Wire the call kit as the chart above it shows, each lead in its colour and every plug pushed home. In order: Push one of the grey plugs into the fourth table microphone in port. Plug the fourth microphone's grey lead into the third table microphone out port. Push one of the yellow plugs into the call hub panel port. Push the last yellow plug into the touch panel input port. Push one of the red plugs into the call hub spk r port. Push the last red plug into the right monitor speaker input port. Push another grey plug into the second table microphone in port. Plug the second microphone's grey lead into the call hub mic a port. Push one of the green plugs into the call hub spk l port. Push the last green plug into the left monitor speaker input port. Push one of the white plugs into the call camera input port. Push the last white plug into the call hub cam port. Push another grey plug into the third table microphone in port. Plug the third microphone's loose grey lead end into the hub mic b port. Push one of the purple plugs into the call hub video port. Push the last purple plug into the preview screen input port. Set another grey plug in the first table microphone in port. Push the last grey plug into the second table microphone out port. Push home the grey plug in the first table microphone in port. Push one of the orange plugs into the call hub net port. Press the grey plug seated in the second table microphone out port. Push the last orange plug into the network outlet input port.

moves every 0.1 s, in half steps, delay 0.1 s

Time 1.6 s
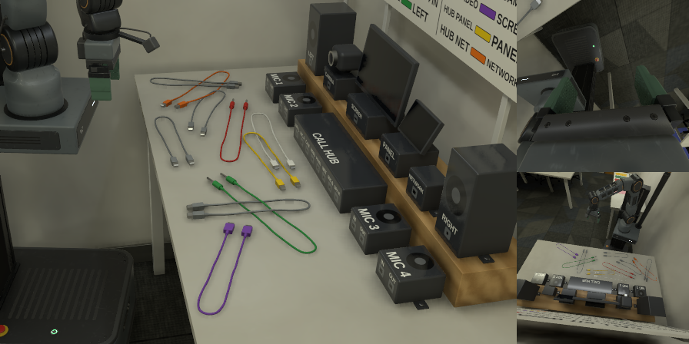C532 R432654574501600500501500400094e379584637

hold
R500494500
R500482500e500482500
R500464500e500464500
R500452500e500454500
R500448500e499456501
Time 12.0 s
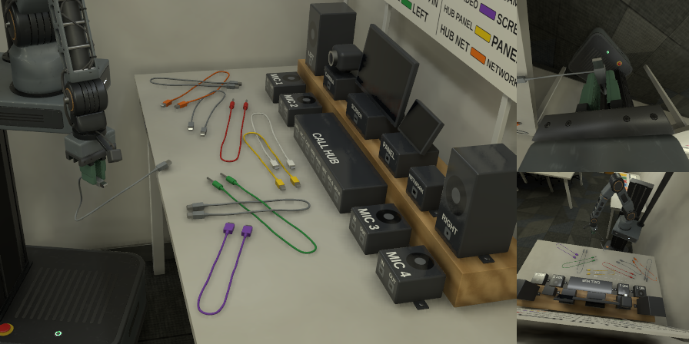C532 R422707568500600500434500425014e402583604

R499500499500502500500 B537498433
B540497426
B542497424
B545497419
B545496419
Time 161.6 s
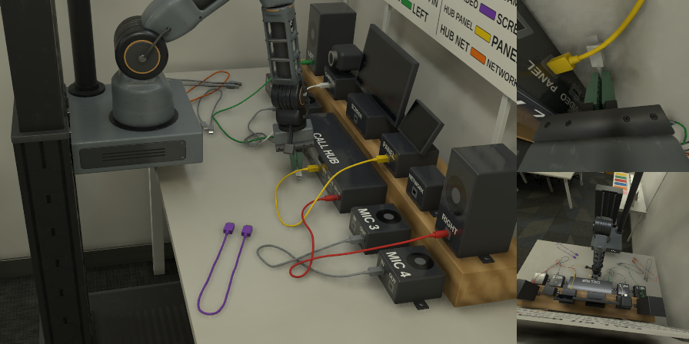C532 R536725624515599499401515495003e504595619

R486490512500490524500
R469494523501484525500
R457496526501480517500
R451502521500478508500
R450504517500478503500
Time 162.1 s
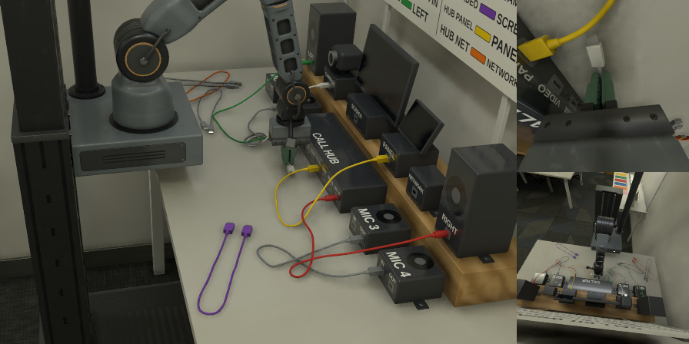C532 R529724629500600500402500481003e503594622

R458506511500482500500
R472506507500488500500
R486504504
hold
hold
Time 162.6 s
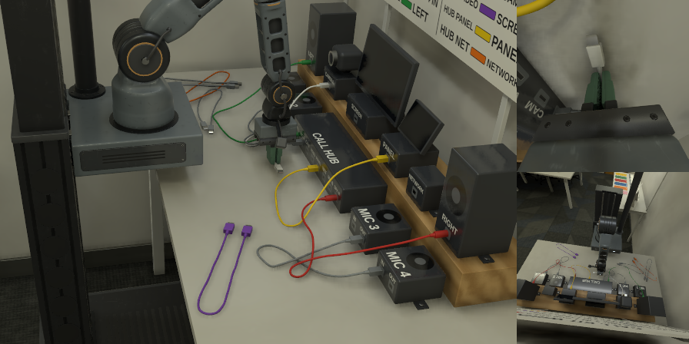C532 R522725630500600500404500472003e502594624

hold
R501500499500500500514
hold
hold
hold
hold
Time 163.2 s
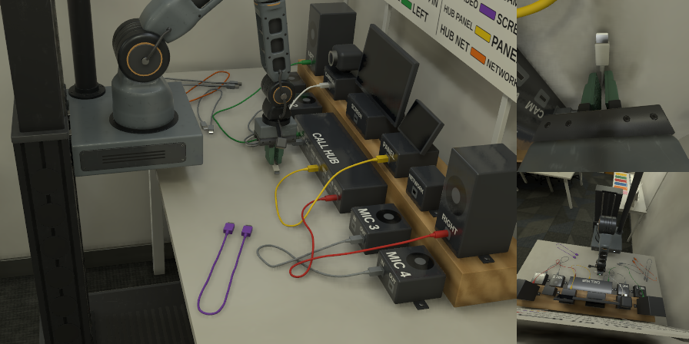C532 R522725630500600500404500472017e502594624

hold
R500490500
R500474500
R500456500
R501440499
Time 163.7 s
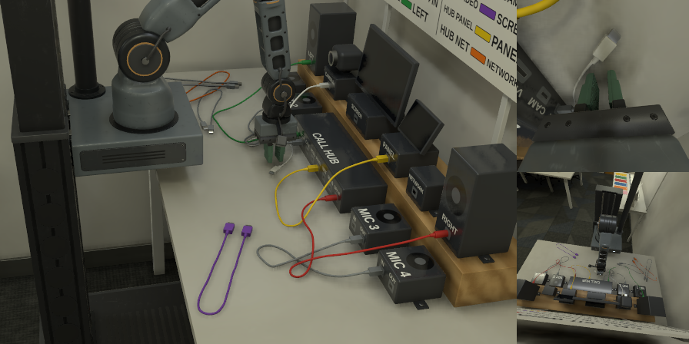C532 R522722630500600500404500472017e498590623

R505440483500498500511
R511454461
R512470451500498500500
R512482454499498501500
R510490468
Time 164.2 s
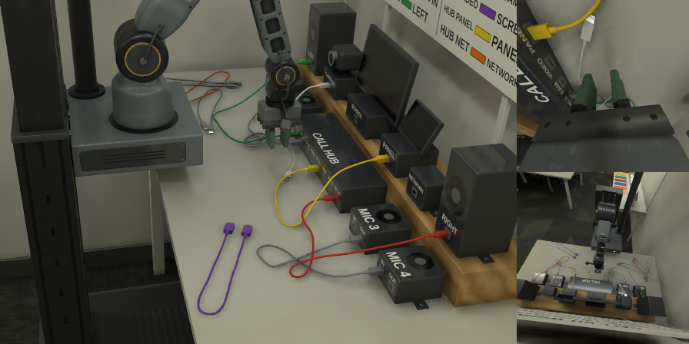C532 R524710623500600501404500470028e491582615

R505496486
hold
hold
hold
R507502493501516499500
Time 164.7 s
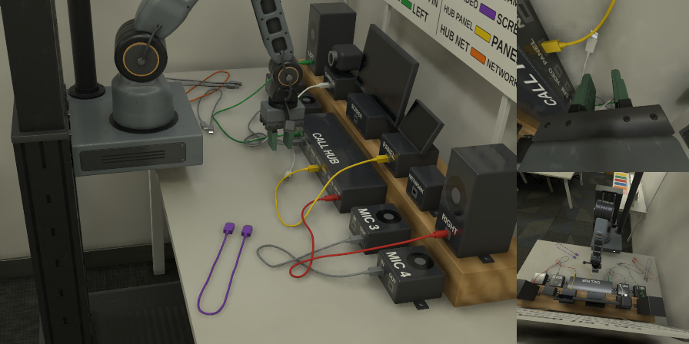C532 R525709620500600500405499470028e491582614

R513500485501534499500
R520500475500556500500
R524500470500568500500
R523500472500562500500
R516500479500544500500
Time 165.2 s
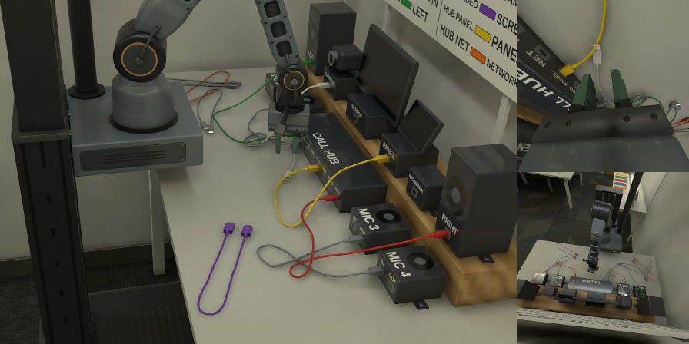C532 R530709614500600501401500516028e493583610

R508500488500524500500
hold
hold
hold
R502516513499500499494
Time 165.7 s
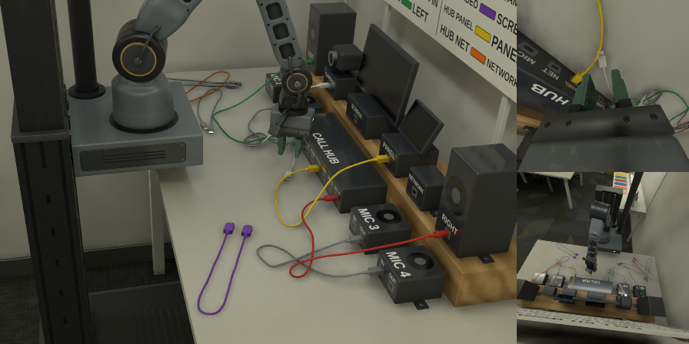C532 R531709613500600501404500526028e493583609

R505532524
R509548529
R508554526
R504552517
R500542503
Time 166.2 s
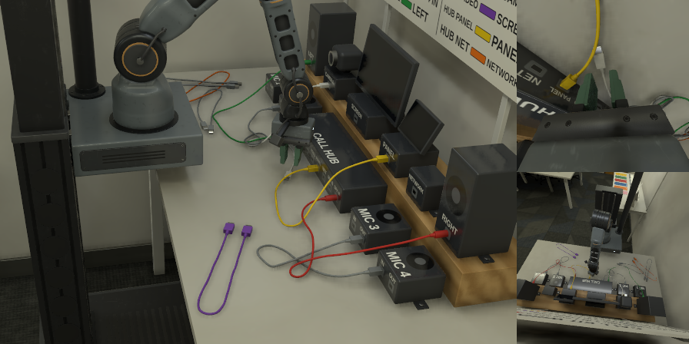C532 R533722618500600500404500526022e502592614

R497530492
R496516486
R497506489
hold
hold
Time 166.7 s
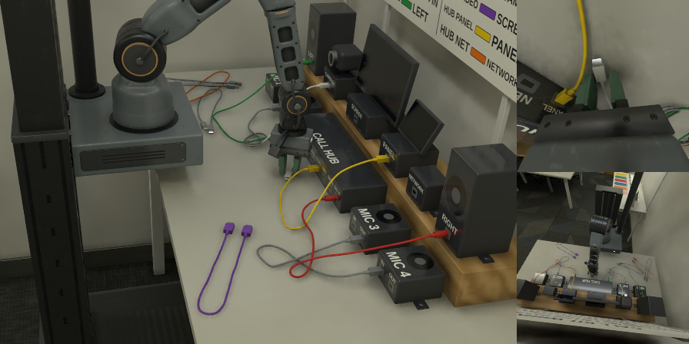C532 R532725616501600500403501526022e505595613

R501500499500500500478
hold
hold
hold
hold
hold
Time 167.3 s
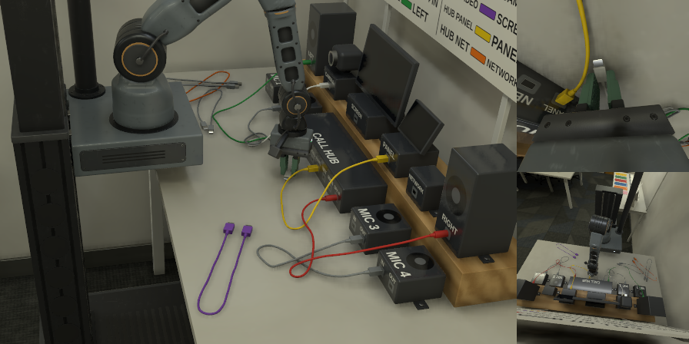C532 R532725616501600500403501526015e505595613

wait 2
R504486514
R506470527
R507446525500498500500
R504434514499494501500
R499444510499476501500
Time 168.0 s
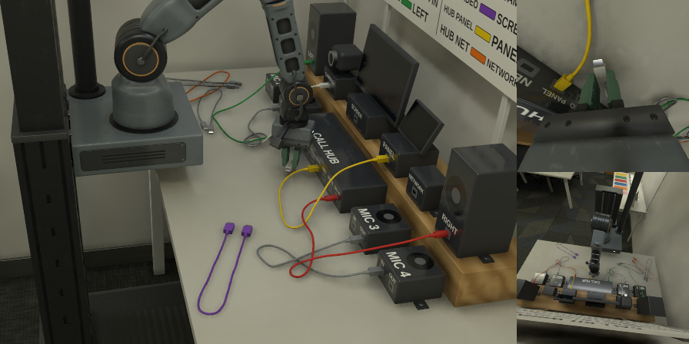C532 R533715621501600500403501524015e498588615

R496466513500454500500
R497490516500430500500
R495502517500414500500
R492508517499406501500
R491510519499404501500
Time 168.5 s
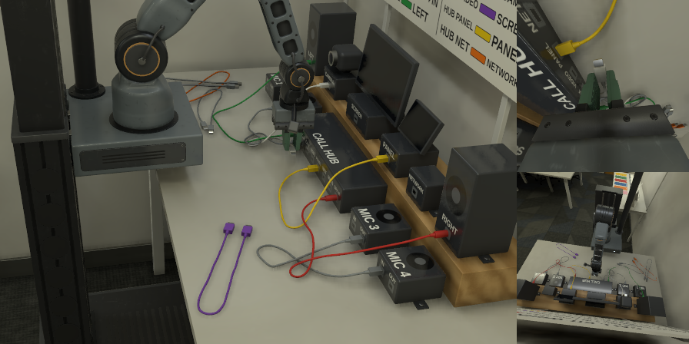C532 R532711624501600500404501471015e495586617

R491510519500404500500
R494508519500404500500
R494508519500404500500
R494510519500404500500
R491510519500406500500
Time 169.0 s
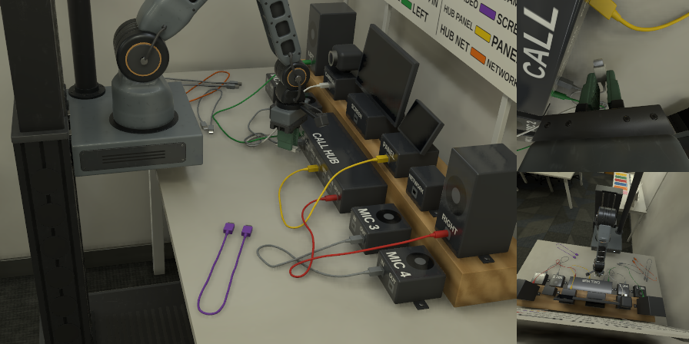C532 R530714630501600500469500405015e496587620

R492508517499412501500
R495506514500430500500
R496504510500450500500
R499502504500474500500
R499500501
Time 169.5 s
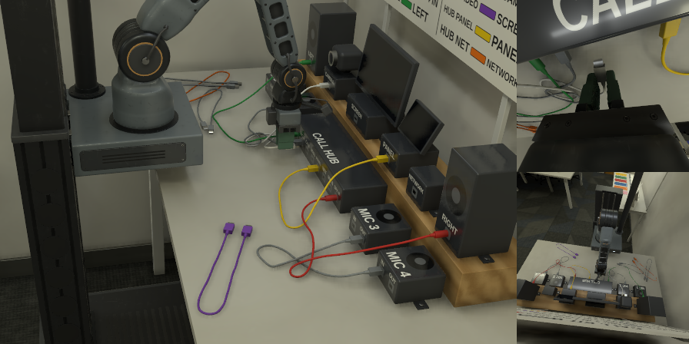C532 R529715633502600500523499403015e496588623

R500500500
hold
R503502500
R514514502
R526526504501500501500
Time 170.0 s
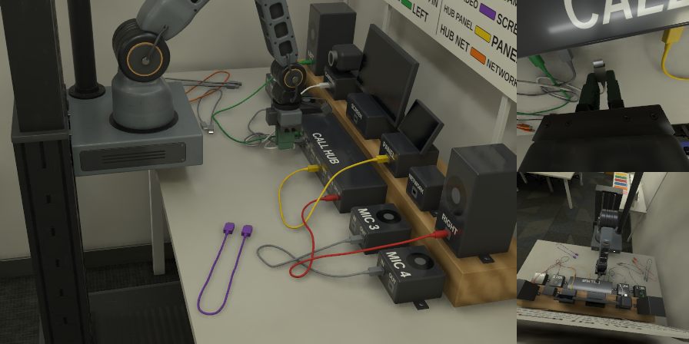C532 R530717633501600500524499403015e497589623

R530522506
R529510504
R523502505
R517500505
hold
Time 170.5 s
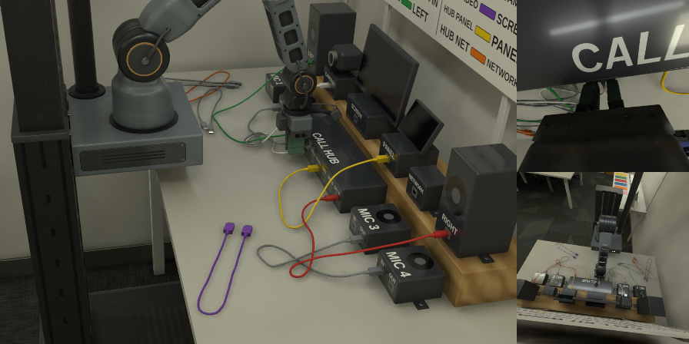C532 R536719634500600500524500403015e501593623

R509500502
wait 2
R511500502501500496500
R516502503501500493500
R520502505502500491500
R520502505502500491500
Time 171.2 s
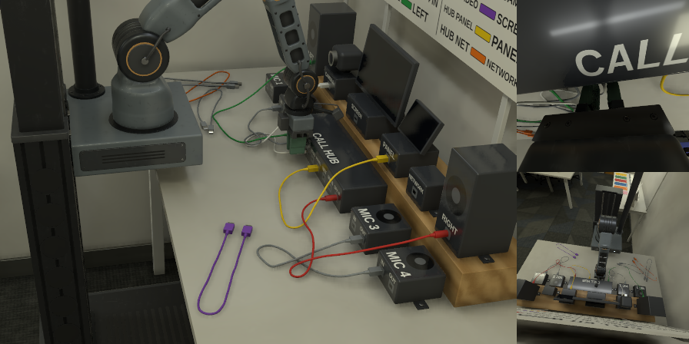C532 R537720635503600501524500403015e502593624

R517498505499500504500
R520494505496500513500
R520496505496500510500
hold
hold
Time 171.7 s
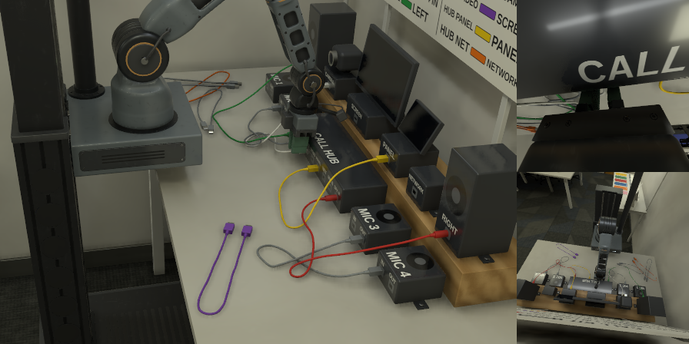C532 R537719635494600498523500403015e503595624

R510500501504500490500
R503502500505500486511
R500502500504500487500
hold
hold
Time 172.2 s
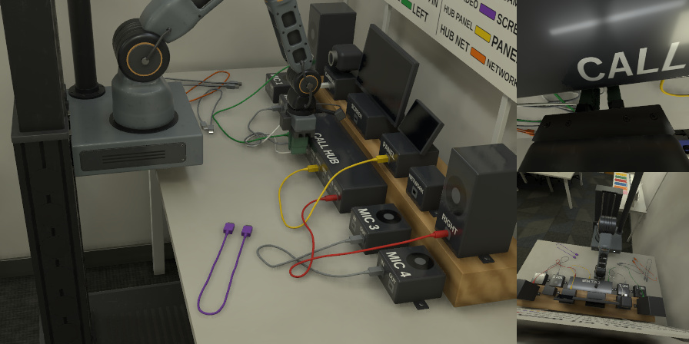C532 R537719635501600501523500403025e502594624

hold
hold
R500496500
R497478500
R493458499
R480444501499506501500
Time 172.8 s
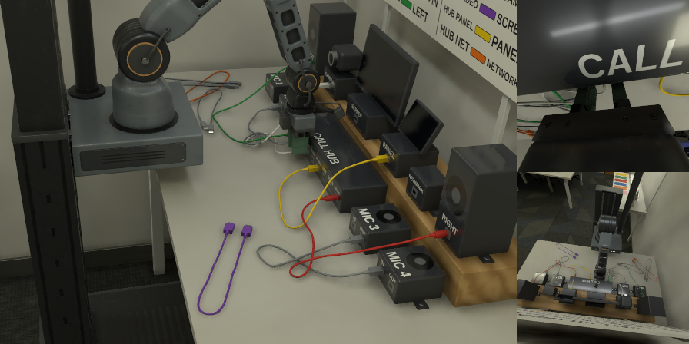C532 R537715635501600501523500403026e499590623

R466442507499516501500
R453452525500536503500
R446468545500558506500
R437484564500578506500
R431494573500590503500
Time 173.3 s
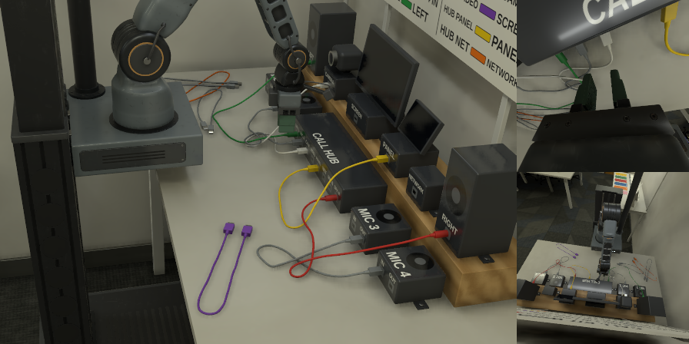C532 R526705641499600500491500400026e487581625

R426502576500596500500
R425510577500596500500
R425516577500596500500
R426518576499596499500
R431516570499588499500
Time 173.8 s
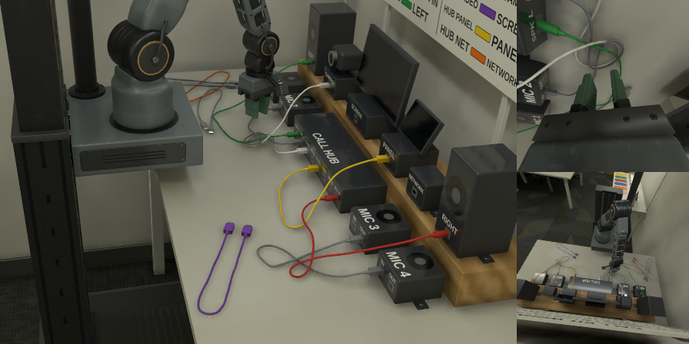C532 R507706661499600501419500441026e478581637

R440512564499578499500
R456510546500560500500
R469508531500540500500
R487504515500520500500
R496500507
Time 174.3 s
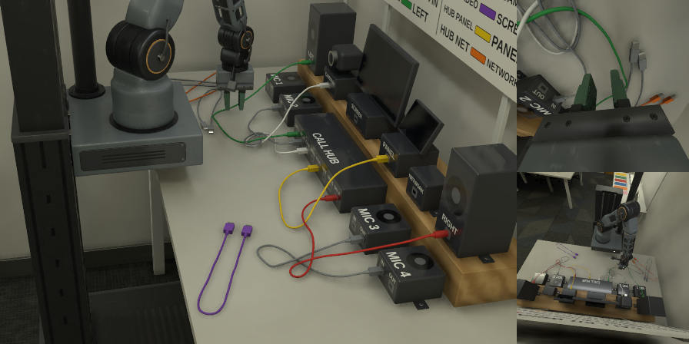C532 R494709674500600499400500493026e473583645

hold
hold
B499500500
B490500500
B476500500
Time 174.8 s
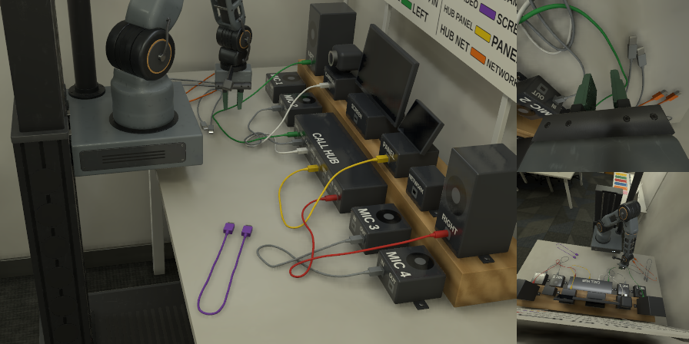C532 R493709674500600500400500493026e472583645

B465500499
B464500499
B474500499
hold
hold
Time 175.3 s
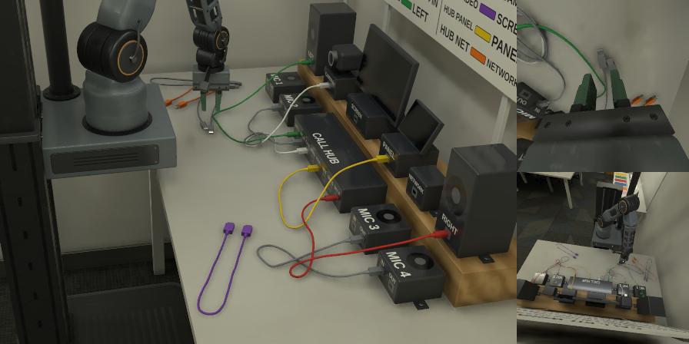C532 R479709670500600500400500493026e458583641

hold
hold
hold
hold
R501520517500500500487
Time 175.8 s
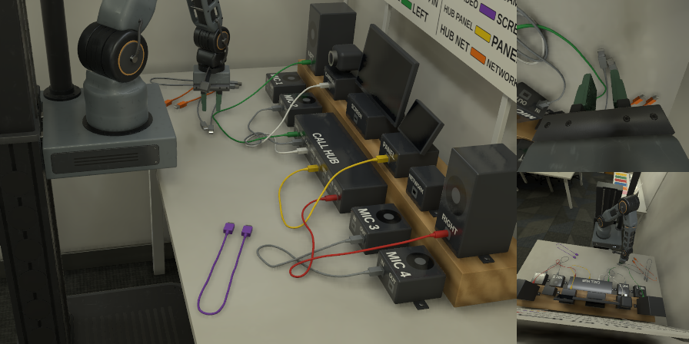C532 R480709670500600500400500493026e459583641

R500542535500502500500
R501558550
R501562550503504500500
R500556533503502500500
R499546513
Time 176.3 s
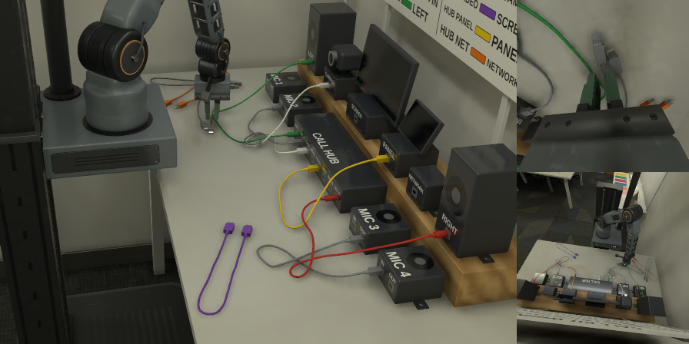C532 R480723681500600500400500495013e463595653

R500526503
hold
hold
hold
R504520501
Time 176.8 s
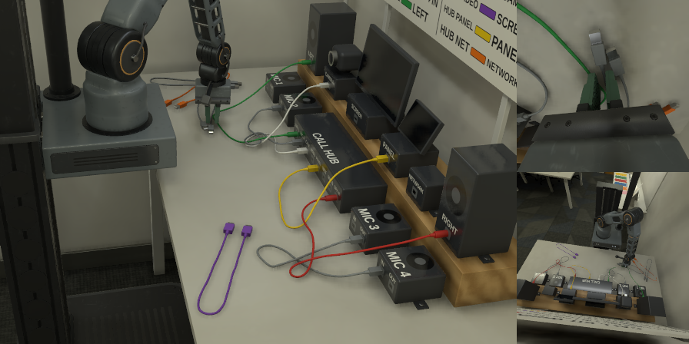C532 R480723681499600499400499495013e464596654

R511520502
R516520501
R513516498
R518506500
R521506500
